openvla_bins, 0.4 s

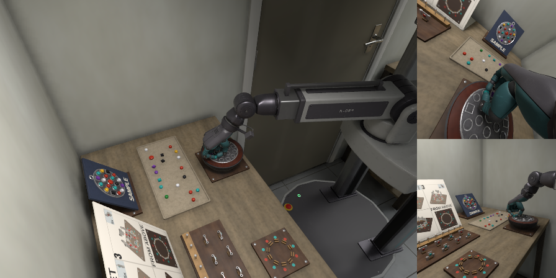R 26 69 1030, 5 71 70, -96 24 -17, 0, tips 18 37 104, 19 58 104, 7 33 78, -8 30 70, -17 31 63. Base. Camera 828, 0 -72 -69

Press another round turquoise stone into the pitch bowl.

128 136 135 128 128 128 0 128 128 128 128 128 128 128 128 128 128 128 128 128 128 128 128 128 128
